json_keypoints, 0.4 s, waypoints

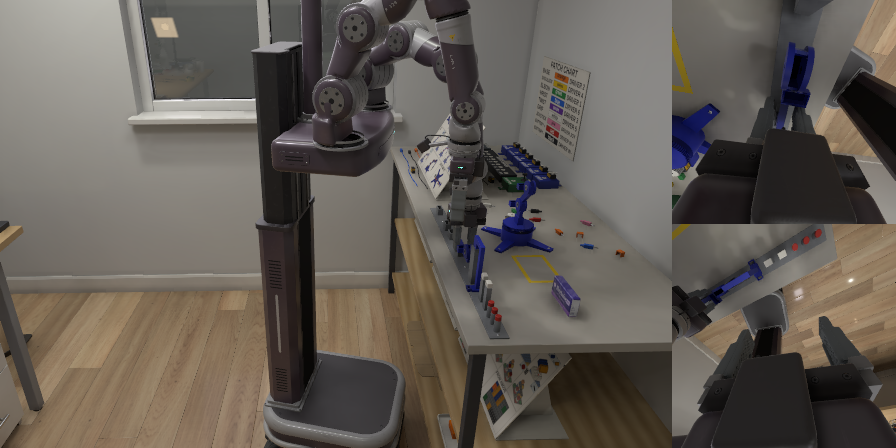R 344 -231 256, 0 0 -100, 0 -100 0, 94. L 369 -8 47, 0 0 -100, -96 -26 0, 28. Base. Camera 344 -1365 725, -22 88 -42, 97 24 -1
{"right": {"points": [344.5, -230.8, 376.5, 344.3, -173.7, 256.5, 344.3, -287.7, 256.4]}, "left": {"points": [369.4, -8.2, 167.3, 345.5, -14.4, 47.4, 392.2, -1.6, 47.2]}, "base": [0.0, 0.0, 0.000]}

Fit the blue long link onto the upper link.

{"right": {"points": [344.6, -230.7, 376.5, 344.3, -173.6, 256.5, 344.4, -287.6, 256.5]}, "left": {"points": [368.7, -7.7, 164.5, 345.3, -14.2, 44.5, 392.0, -1.4, 44.5]}, "base": [0.0, 0.0, -0.001]}
